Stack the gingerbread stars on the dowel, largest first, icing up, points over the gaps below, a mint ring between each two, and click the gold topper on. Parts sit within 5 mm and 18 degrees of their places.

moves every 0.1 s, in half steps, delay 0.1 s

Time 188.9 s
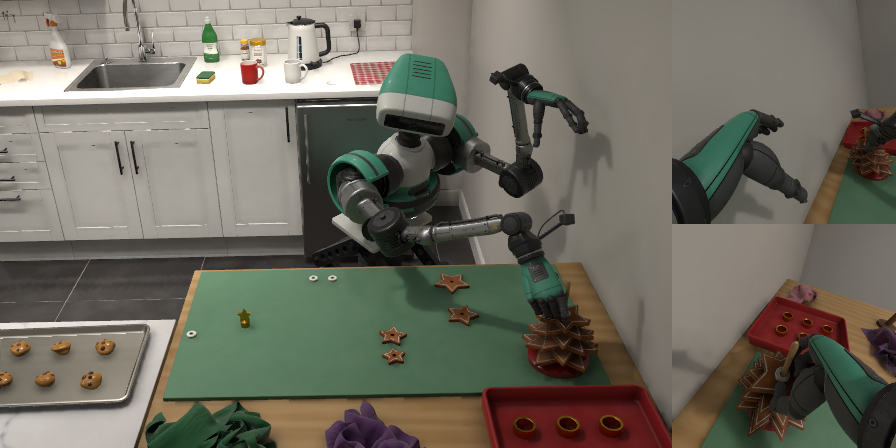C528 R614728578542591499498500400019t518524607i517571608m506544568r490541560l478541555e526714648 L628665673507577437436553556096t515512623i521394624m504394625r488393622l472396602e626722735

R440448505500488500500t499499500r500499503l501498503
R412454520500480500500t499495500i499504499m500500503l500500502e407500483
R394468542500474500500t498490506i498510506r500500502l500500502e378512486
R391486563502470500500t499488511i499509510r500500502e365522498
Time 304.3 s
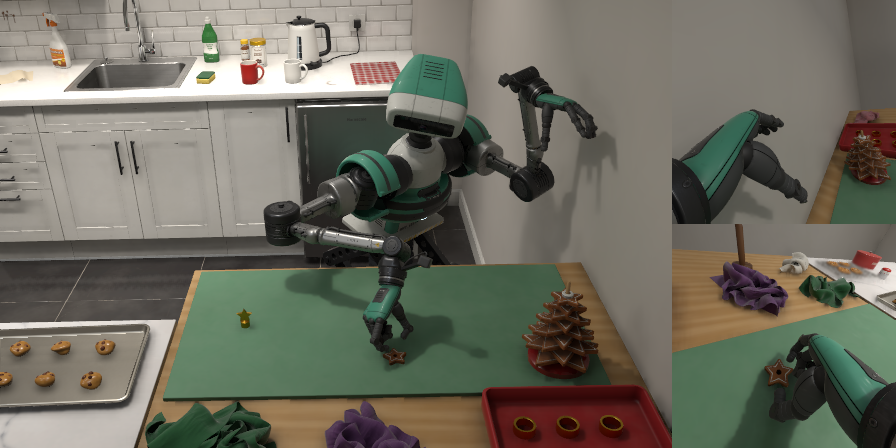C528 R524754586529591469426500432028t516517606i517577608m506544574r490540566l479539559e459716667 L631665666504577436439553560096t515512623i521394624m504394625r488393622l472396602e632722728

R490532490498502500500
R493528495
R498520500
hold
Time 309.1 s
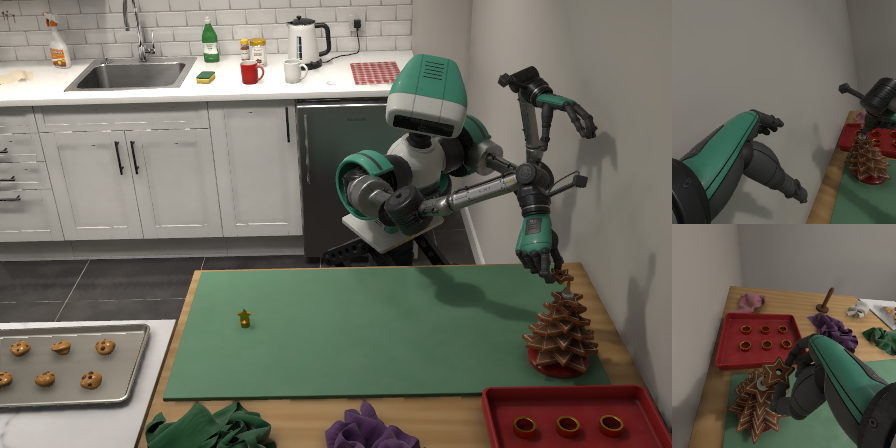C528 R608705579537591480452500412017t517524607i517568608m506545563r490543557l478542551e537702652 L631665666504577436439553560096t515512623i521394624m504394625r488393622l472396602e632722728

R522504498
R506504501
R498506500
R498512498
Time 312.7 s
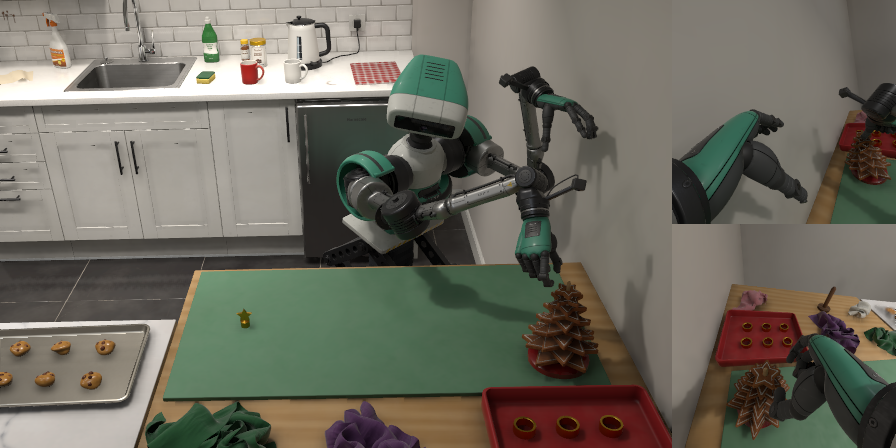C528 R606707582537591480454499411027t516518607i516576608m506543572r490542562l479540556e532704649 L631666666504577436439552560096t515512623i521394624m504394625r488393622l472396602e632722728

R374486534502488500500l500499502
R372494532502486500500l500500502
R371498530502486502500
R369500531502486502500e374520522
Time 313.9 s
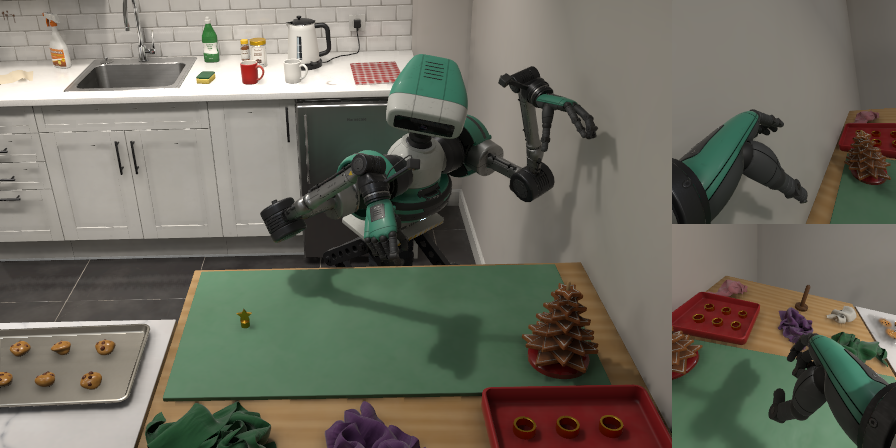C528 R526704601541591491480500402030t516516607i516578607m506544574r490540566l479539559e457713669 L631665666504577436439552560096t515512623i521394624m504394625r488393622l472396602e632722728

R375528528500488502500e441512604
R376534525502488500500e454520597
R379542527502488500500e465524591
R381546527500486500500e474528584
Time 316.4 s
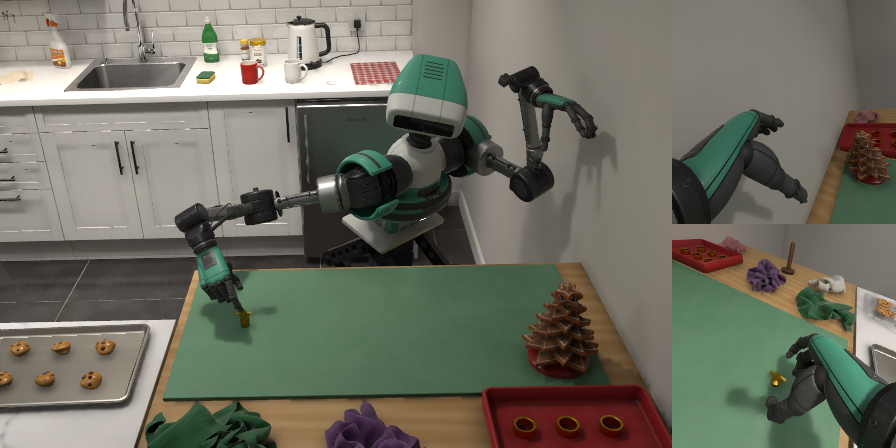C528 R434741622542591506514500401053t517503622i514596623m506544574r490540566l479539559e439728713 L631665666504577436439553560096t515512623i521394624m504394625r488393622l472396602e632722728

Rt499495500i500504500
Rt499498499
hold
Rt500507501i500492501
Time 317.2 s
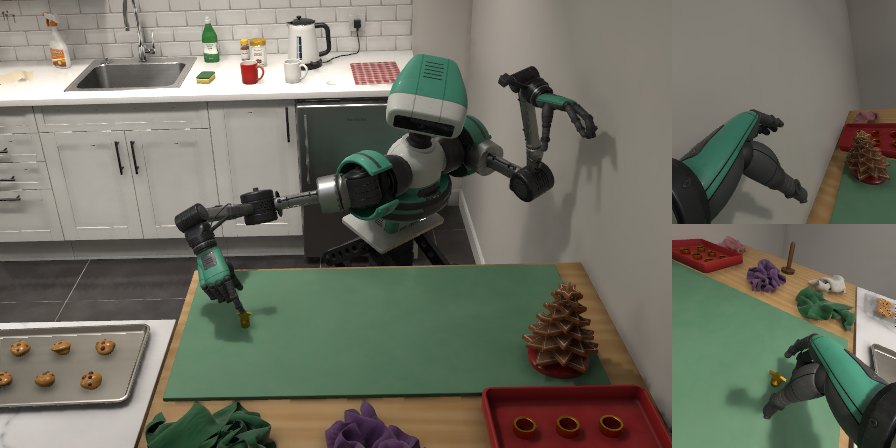C528 R434741621542591506514500401052t515500626i515591625m506544574r490540566l479539559e439728713 L631665666504577436439553560096t515512623i521394624m504394625r488393622l472396602e632722728

R502502498t499503498i500495500
R501502496t499509500i500495500
Rt500502500i500498500
R502502498t501506500i501493499m500500499r500500499l500500499
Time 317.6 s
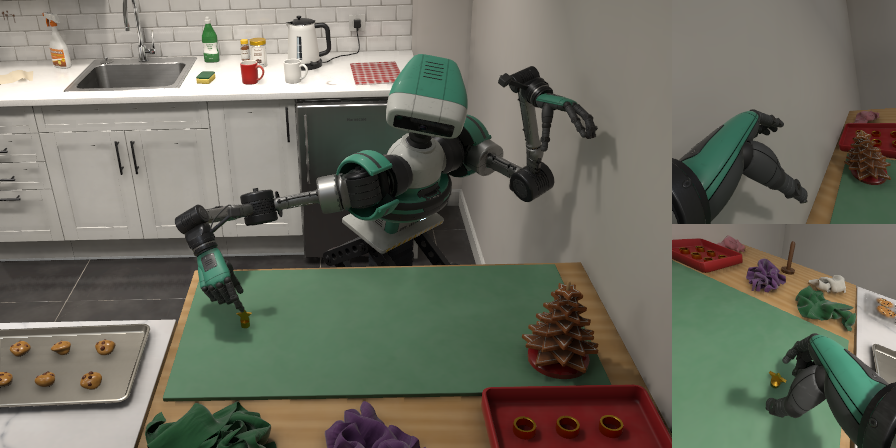C528 R434741621542591506514500401040t515507624i515581625m506544574r490540566l479539559e439729713 L631665666504577436439553560096t515512623i521394624m504394625r488393622l472396602e632722728

R502504498t500502500i500498500m500500501r499500500l500501500
R501504496t500505500m500500501r500500501
R501502496t500504500r500500501l500500501
R501502496t500504500i500496500m500500499r500500499
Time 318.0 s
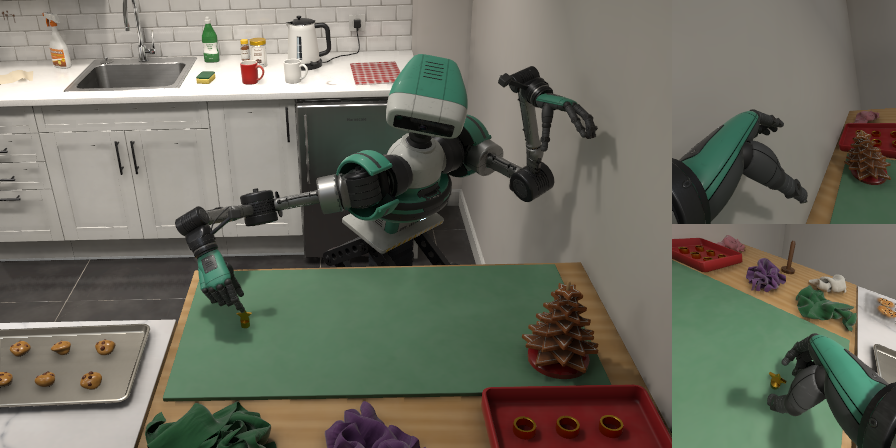C528 R434742620542591506514500401034t515512624i515577625m506544574r490540566l479539559e439729713 L631665666504577436439553560096t515512623i521394624m504394625r488393622l472396602e632722728

R500502498t500501500i500501500m500500499r500500499
R500504498t500501500i500501500m500499500
R502504498m500500501
R501502496r500500501
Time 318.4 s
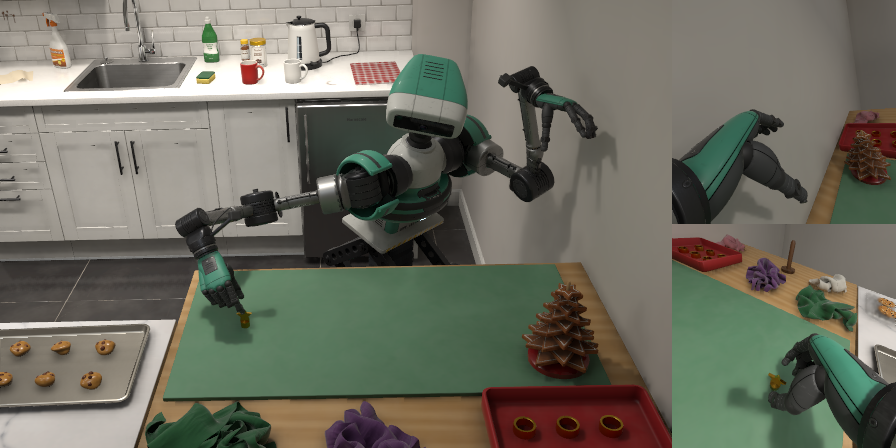C528 R434743619542591506514500401030t515515624i515577625m506543574r490540566l478539560e439729712 L631665666504577436439553560096t515512623i521394624m504394625r488393622l472396602e632722728

R501502496
R500504498
R500504498
R500506498
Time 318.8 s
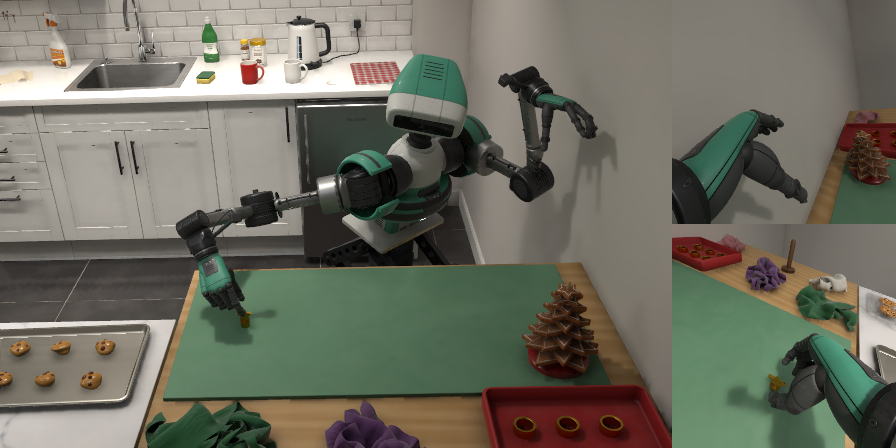C528 R435744618542591506514500401030t515515624i515577625m506544575r490540566l478539560e439729712 L631665666504577436439553560096t515512623i521394624m504394625r488393622l472396602e632722728

R502518498
R502532498
R500546500
R500548500
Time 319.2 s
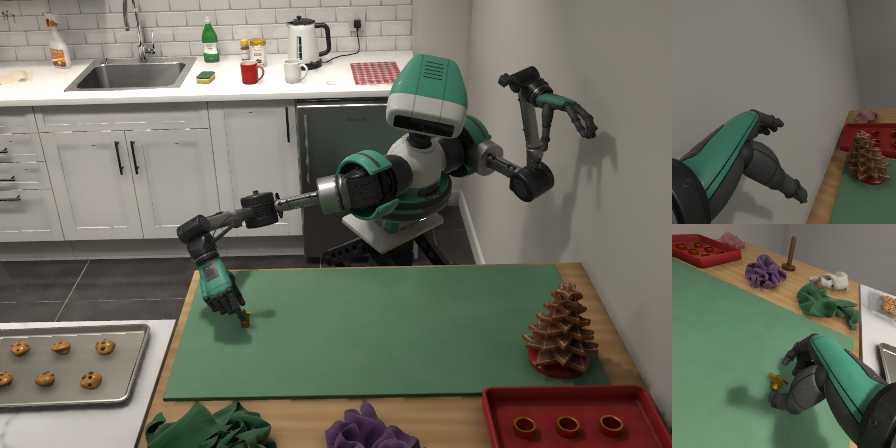C528 R435747618542591506514500401030t515515624i515577625m506544575r490540566l478539560e439730712 L631665666504577436439553560096t515512623i521394624m504394625r488393622l472396602e632722728

R500536500
R500520500
hold
hold
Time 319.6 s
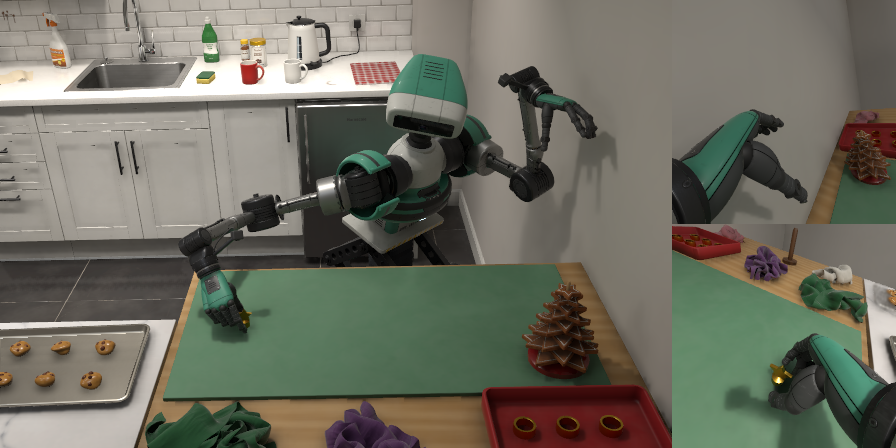C528 R435755618542591506514500401030t515515624i515577625m506544575r490540566l478539560e439733713 L631665666504577436439553560096t515512623i521394624m504394625r488393622l472396602e632722728

hold
R500500500
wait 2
Rt500501500i500499500
R500502500t500507500i500494500
R500500500t500512500i500488500
R500498500t500512500i500488500
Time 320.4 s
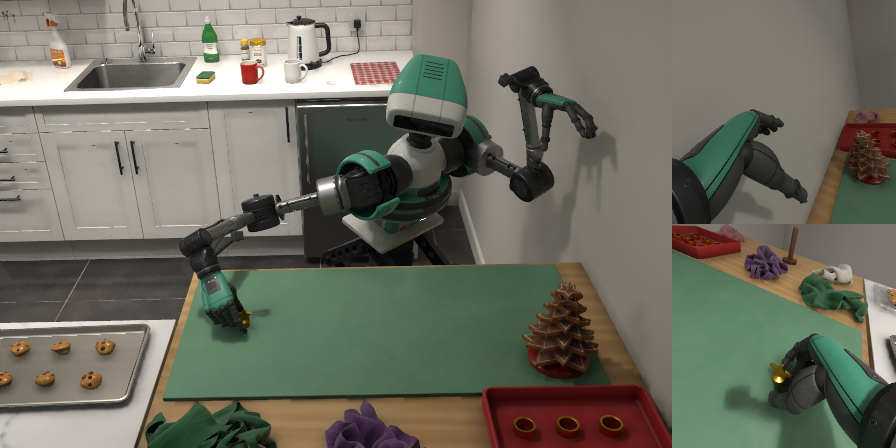C528 R435756618542591506514500401029t515516624i515576625m506544575r490540566l478539560e439733713 L631665666504577436439553560096t515512623i521394624m504394625r488393622l472396602e632722728

R500498500t499511500i500489500
Rt500506500i500495500
Ri500496500
Rt500502499i500496499r500500499
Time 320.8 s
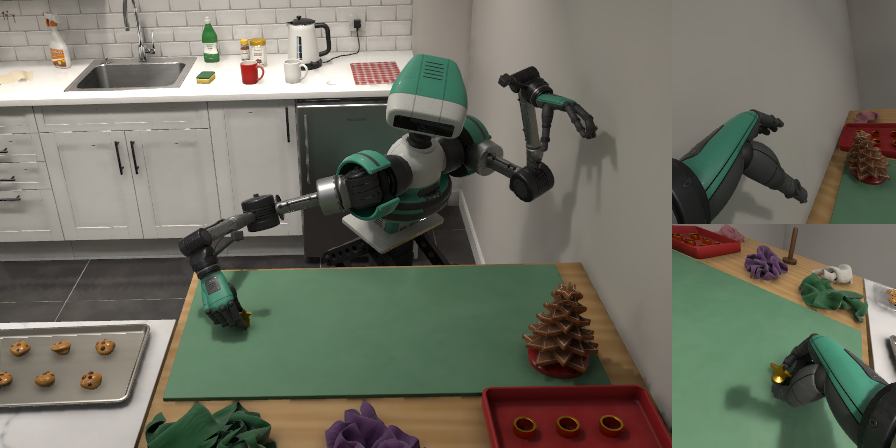C528 R435755618542591506514500401010t515529625i515563626m506544575r490540566l478539560e439733713 L631665666504577436439552560096t515512623i521394624m504394625r488393622l472396602e632722728

Rt501508498i502490497m500500497r500500497l501500498
Rt501511497i502487496
Rm500500497r500500497l501500497
Rt501513496i502488496m500500497r500500497
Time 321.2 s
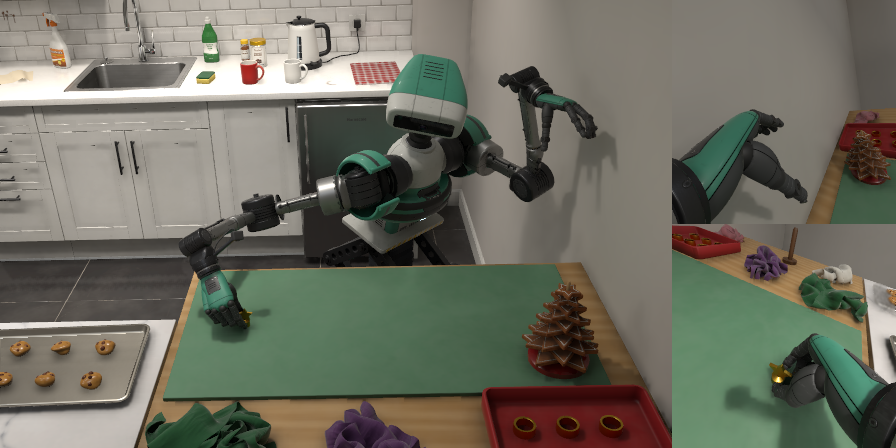C528 R435755618542591506514500401008t515529624i516560625m506544572r490540564l479539558e439733714 L631665666504577436439553560096t515512623i521394624m504394625r488393622l472396602e632722728

Rm500500497r500500497l501500497
Rt501508498i501493498m500500497r500500497
Rm500500497r500500497l500500498
R500496500m500500497l500500498
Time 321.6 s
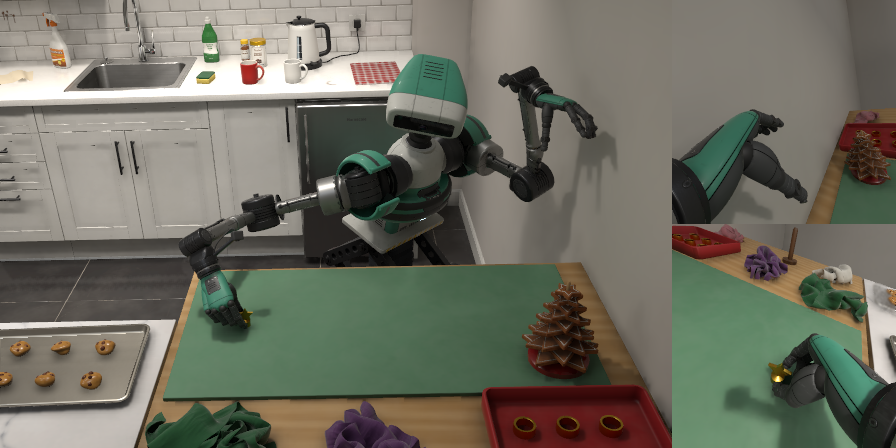C528 R435755618542591506514500401007t515530624i516560625m506544569r490540561l479539555e439733714 L631665666504577436439553560096t515512623i521394624m504394625r488393622l472396602e632722728

R502484500m500500497r500501498l500501498
R508472499
R529464493m500501498l500501499
R555462487500502500500m500501498r499501499l500501499
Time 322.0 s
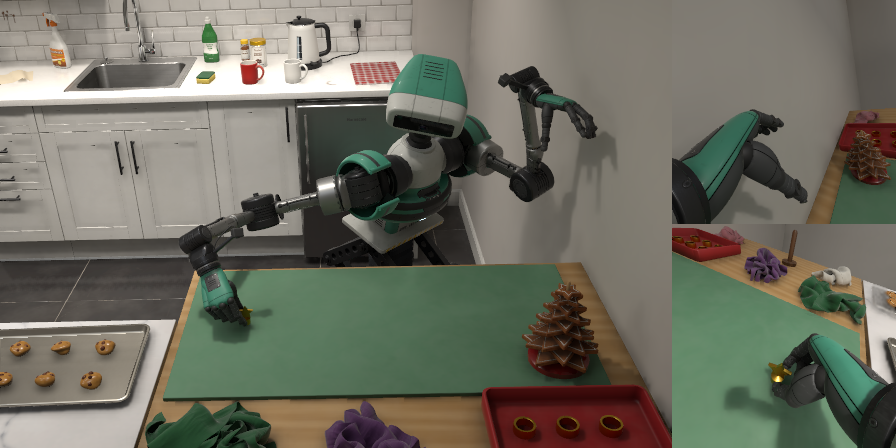C528 R435752618542591506514500401007t515530624i516560625m507544565r490541558l479540553e439732713 L631665666504577436439553560096t515512623i521394624m504394625r488393622l472396602e632722728

R586460479500504500500e500498498
R605460476
R615458472500504498500i501492498r500502499l500501499
R617458470500504498500t501510497i502490497
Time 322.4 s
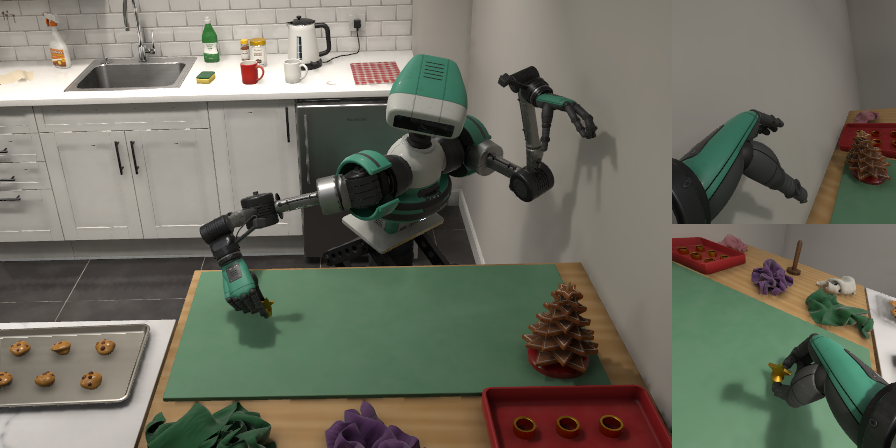C528 R452744614541591505512500401008t515530624i516560625m507545564r490541557l478541552e439731713 L631665666504577436439553560096t515512623i521394624m504394625r488393622l472396602e632722728

R619458471500504500500t501512497i502488496m500500499r500501499
R617460472500504500500t501510498i502490497e503480459
R617458472500504498500t501511497i502488496e506482452
R617458472500504498500t501510498i501490497e510478441
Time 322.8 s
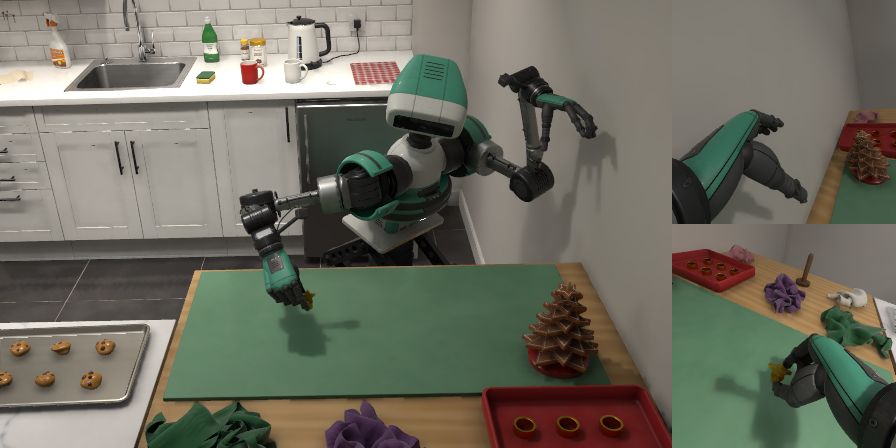C528 R477736608541591504509500400007t515530624i516560625m507545563r490543556l478542551e439726706 L631665666504577436439553560096t515512623i521394624m504394625r488393622l472396602e632722728

R619458471500504498500t501507498i501493498e515476434
R619458471500504500500i501493498e520476430
R617460472498504500500m500500501e529478422
R617460472500504500500
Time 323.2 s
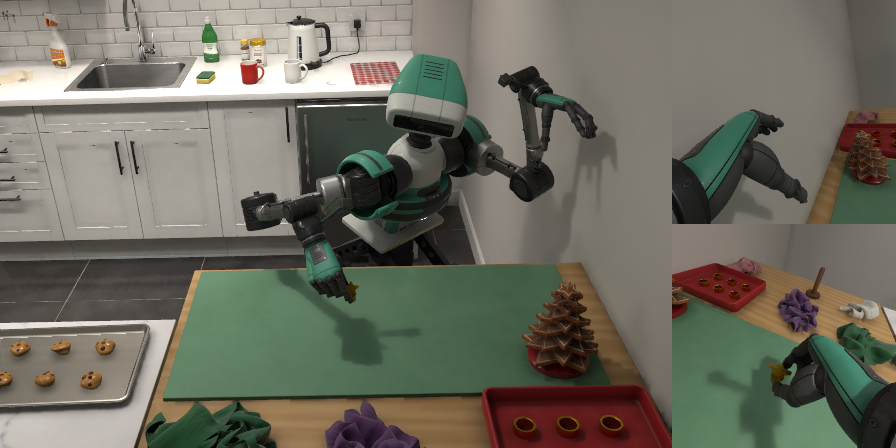C528 R502727602542591503506500400008t515530624i516560626m507545563r490543556l478542551e443721692 L631665666504577436439553560096t515512623i521394624m504394625r488393622l472396602e632722728

R617458472500504498500
R617458472500504498500
R617460472498504500500
R617460472498506500500
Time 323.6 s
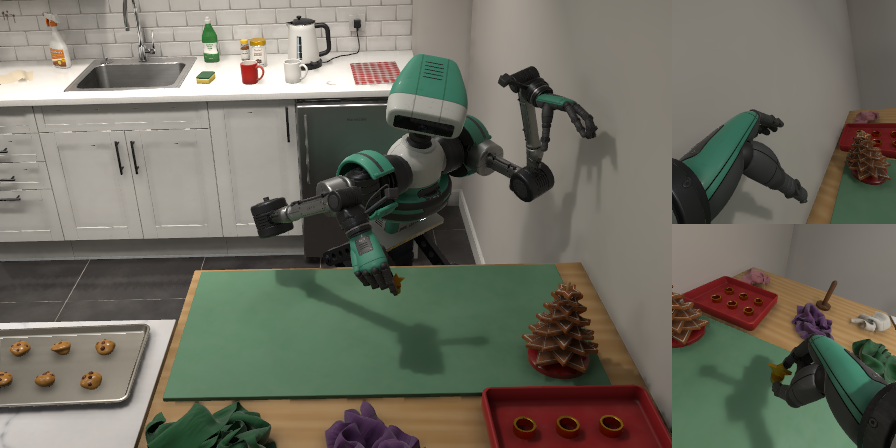C528 R526719596542591502503500400008t515530624i516560626m507545564r490543556l478542551e453716674 L631665666504577436439553560096t515512623i521394624m504394625r488393622l472396602e632722728

R617460472
R617458472500504498500t501509498i501491497
R617458472500504500500t501511497i501489496m500500499e599472438
R617458474498504500500t502513497i502487496
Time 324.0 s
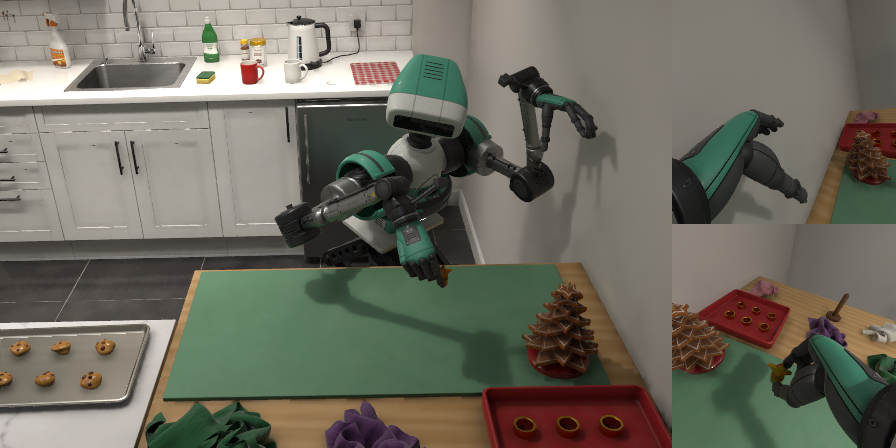C528 R551710590542591501500500400008t515530624i516560625m507545564r490543556l478542551e472712657 L631665666504577436439553560096t515512623i521394624m504394625r488393622l472396602e632722728

R619460473498506500500t502514496i502486495
R619468471t502516495i503485495
R621474471498504498500t502516495i503484494
R619480471498504498500
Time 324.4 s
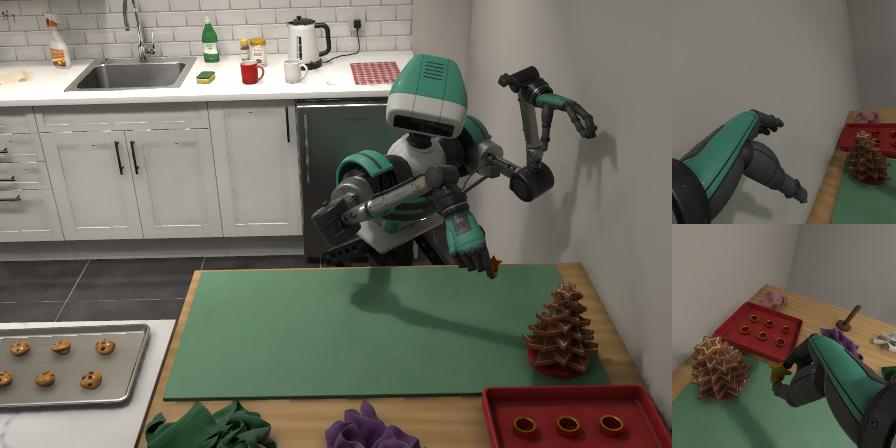C528 R576702584542591500497501400007t516531624i516560625m507545563r490543556l478542551e496705648 L631665666504577436439553560096t515512623i521394624m504394625r488393622l472396602e632722728

R611488473498504498500e612464503
R599494475498504500500
R572496482
R543500489498502498500
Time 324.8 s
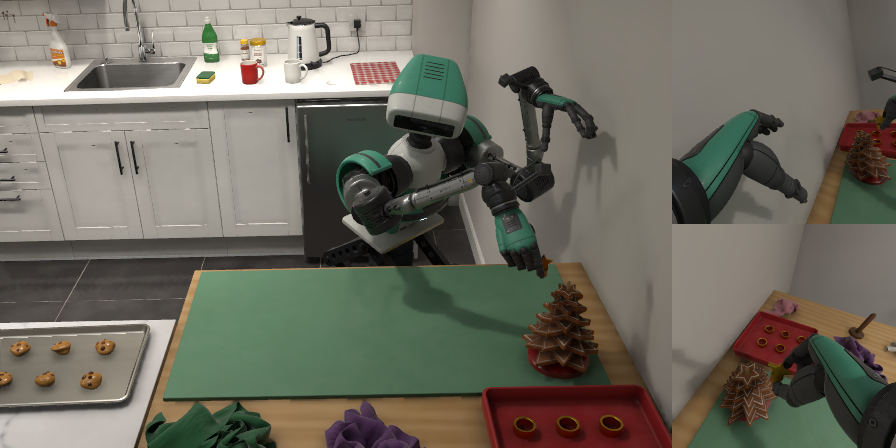C528 R600699579542591499495501400006t516531624i516560625m507545563r490543556l478542551e521698648 L631665666504577436439552560096t515512623i521394624m504394625r488393622l472396602e632722728

R517500493498502498500
R504500497t501511497i501489496
Rt501506499i500493498
hold
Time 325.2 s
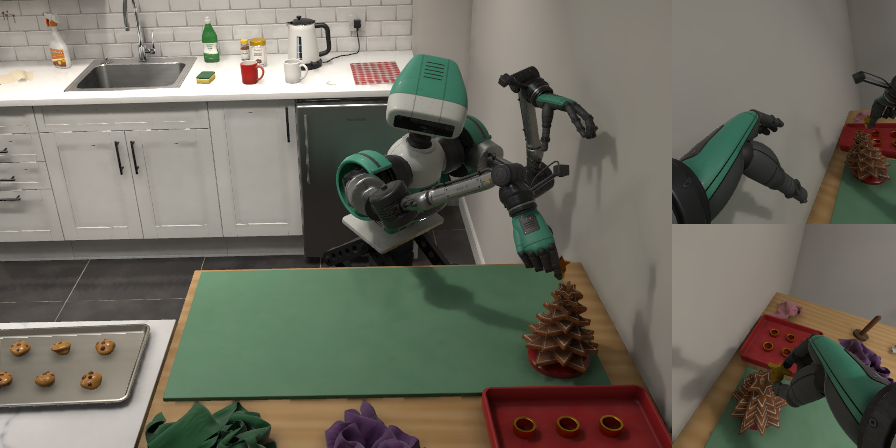C528 R606699577542591497494500400007t516531624i516560625m507545563r490543556l478542551e528697650 L631665666504577436439553560096t515512623i521394624m504394625r488393622l472396602e632722728

Rt501507498m500500501
hold
hold
R511500502
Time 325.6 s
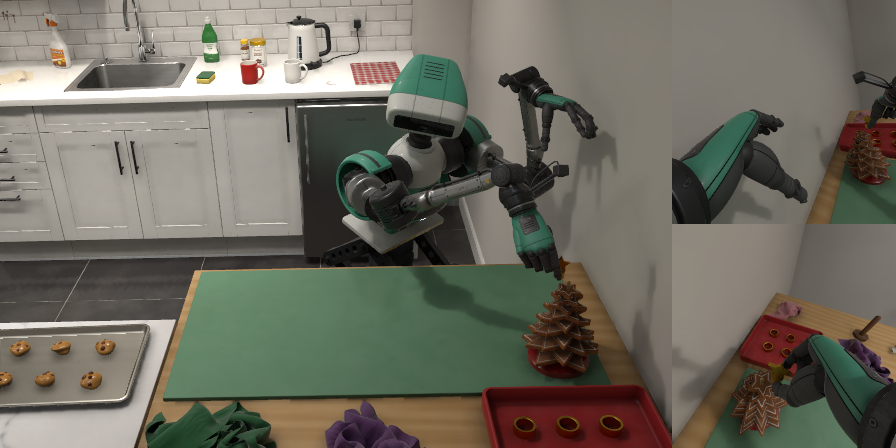C528 R606699577542591497494500400008t516530624i515560625m507545563r490543556l478542551e528697650 L631665666504577436439552560096t515512623i521394624m504394625r488393622l472396602e632722728

R523502504
R532504507
R529504505
R517504503
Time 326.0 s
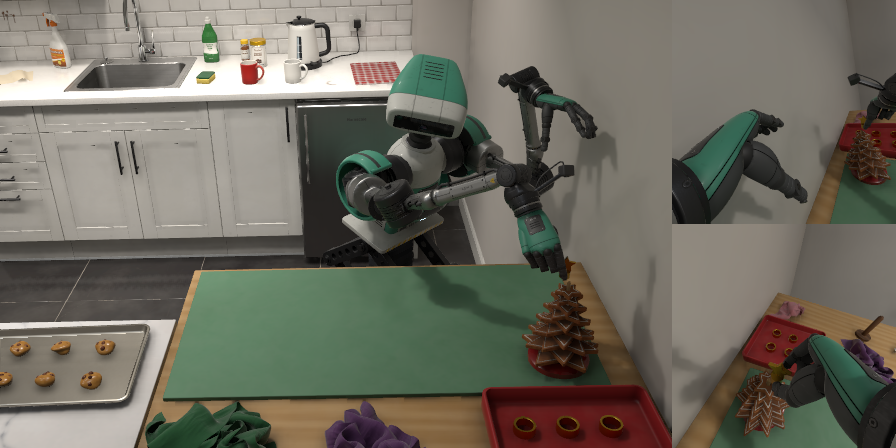C528 R610700578542591497494500400007t516530624i515560625m507545563r490543556l478542551e531696651 L631665666504577436439553560096t515512623i521394624m504394625r488393622l472396602e632722728

R504502501
hold
hold
hold
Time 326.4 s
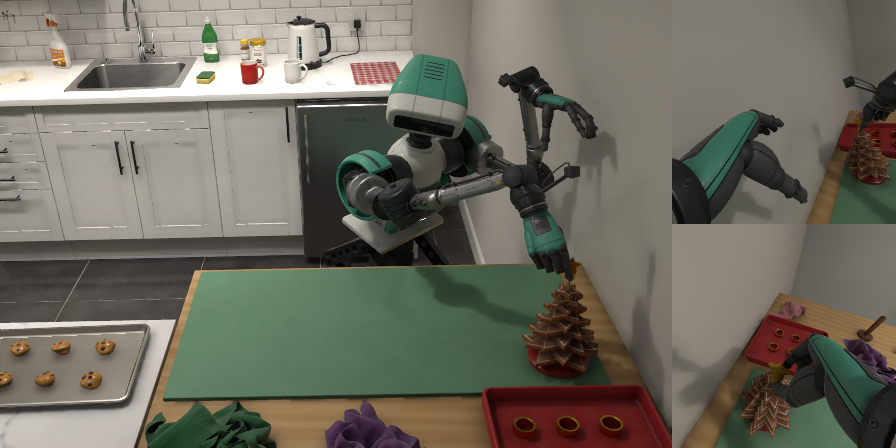C528 R612701578542591497494500400007t516530624i515560625m507545563r490543556l478542551e533696652 L631665666504577436439553560096t515512623i521394624m504394625r488393622l472396602e632722728

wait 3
R500500500
R500502500
R500506502
R500508500
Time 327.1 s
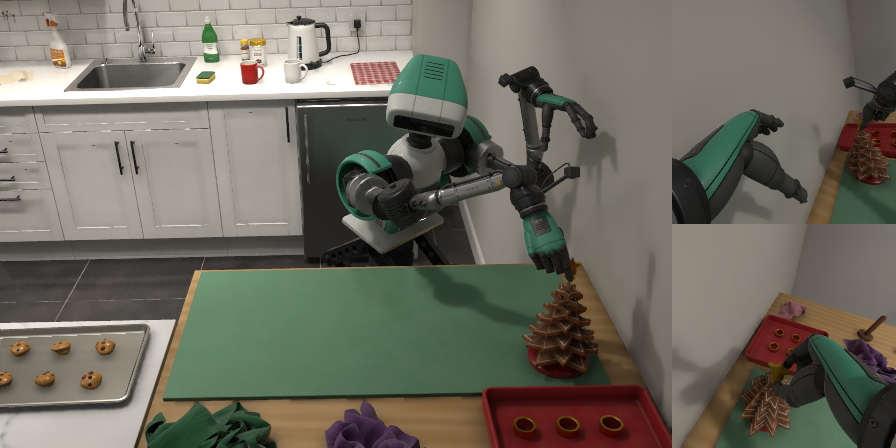C528 R612701578542591497494500400007t516530624i515560625m507545563r490543556l478542551e533696652 L631665666504577436439553560096t515512623i521394624m504394625r488393622l472396602e632722728

R498510500
R498510500
R500510500
R500508502
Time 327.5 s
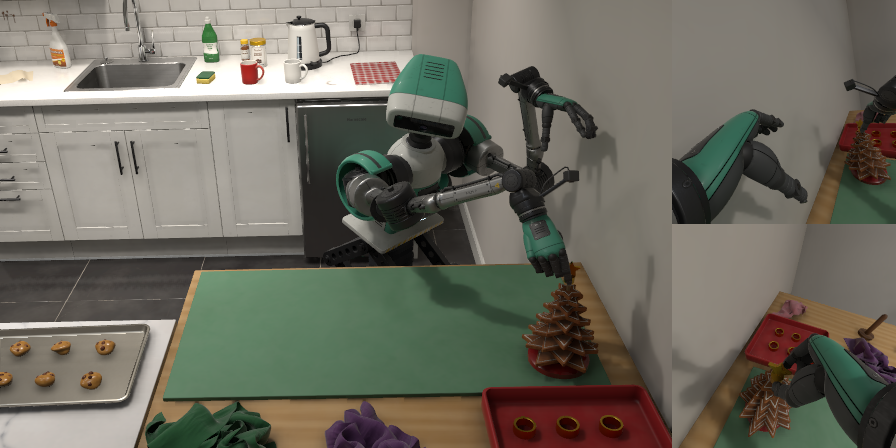C528 R612703578542591497493500400007t516530624i515560625m507545563r490543556l478542551e532698651 L631665666504577436439552560096t515512623i521394624m504394625r488393622l472396602e632722728

R500508502
R500510502
R500510502t500508498i502490497
R500506502t500506499i502492498
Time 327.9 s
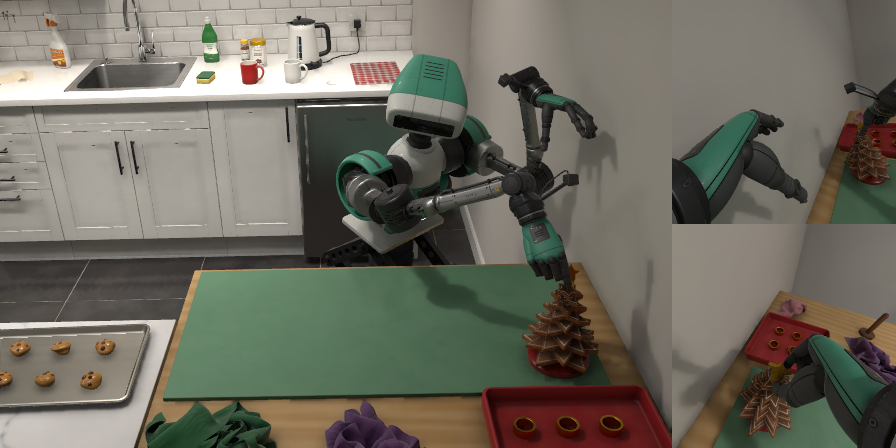C528 R612706578542591497493500400007t516531624i515561626m507545563r490543556l478542551e531699650 L631665666504577436439552560096t515512623i521394624m504394625r488393622l472396602e632722728

R500504502
hold
Rt501507498i501491497
Rt501508497i501489496
